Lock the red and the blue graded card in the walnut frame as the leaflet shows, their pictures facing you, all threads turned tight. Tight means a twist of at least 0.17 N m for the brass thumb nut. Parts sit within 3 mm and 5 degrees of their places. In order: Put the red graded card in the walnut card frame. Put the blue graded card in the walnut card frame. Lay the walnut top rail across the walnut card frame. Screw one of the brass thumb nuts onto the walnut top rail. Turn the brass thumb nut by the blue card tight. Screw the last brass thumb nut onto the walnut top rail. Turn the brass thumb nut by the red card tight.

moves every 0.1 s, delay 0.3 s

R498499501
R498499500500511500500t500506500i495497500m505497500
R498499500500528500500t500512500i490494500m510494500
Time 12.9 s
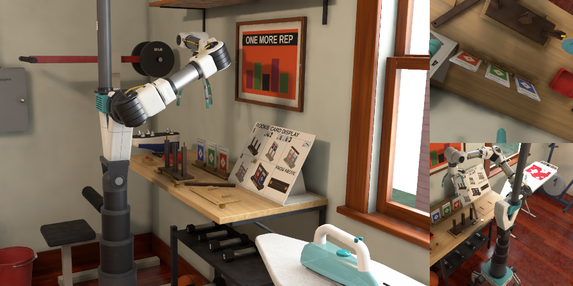C511 R479560823500600500457500590175t500404700i583548700m417548700e496504735

R498499500500533500500t500512500i490494500m510494500
R498499501500524500500t500511500i491495500m509495500
R498499501500512500500t500511500i490495500m510495500
Rt500511500i491495500m509495500
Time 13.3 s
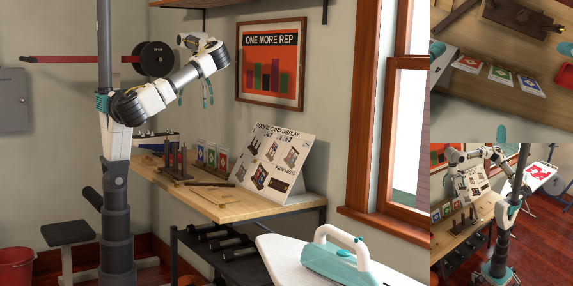C511 R479560823500600500472500596160t500414700i575543700m425543700e496503734

Rt500511500i491495500m509495500
Rt500511500i491494500m509494500
Rt500511500i491494500m509494500
Rt500511500i490494500m510494500 B499501499
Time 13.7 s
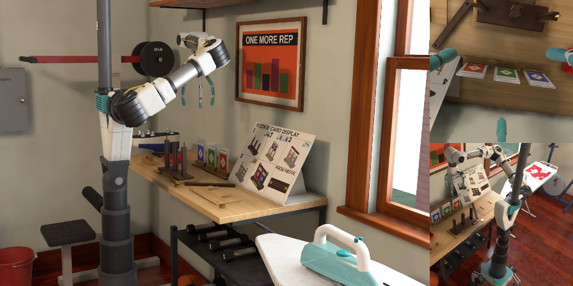C511 R479560823500600500488500599133t500428700i563537700m437537700e495501734

Rt500511500i490495500m510495500 B495507497
Rt500511500i490495500m510495500 B488517494
Rt500512500i490494500m510494500 B481528490
Rt500512500i490494500m510494500 B476538487
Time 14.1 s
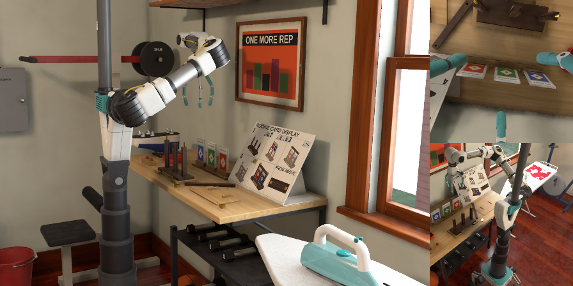C511 R479560823499600500488500599104t500443700i551529700m449529700e495501734

R494500507t500512500i490494500m510494500 B471545484
Rt500512500i489494500m511494500 B467550482
Rt500512500i489494500m511494500 B464553481
Rt500512500i489494500m511494500 B464554480
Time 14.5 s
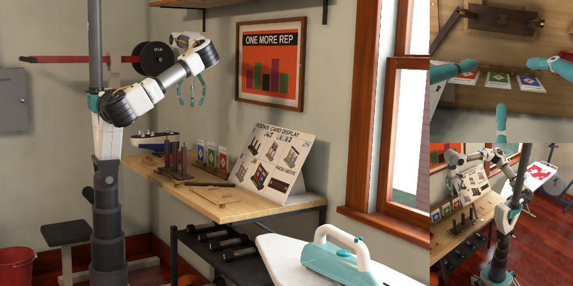C511 R468559827499600501491499600074t500458700i538522700m462522700e483501739

Rt500506500i495497500m505497500 B465552480
Rt500504500i495497500m505497500 B467549481
Rt500503499i496498499m504498499 B469545483
Rt500508498i490494497m510494497 B474538486
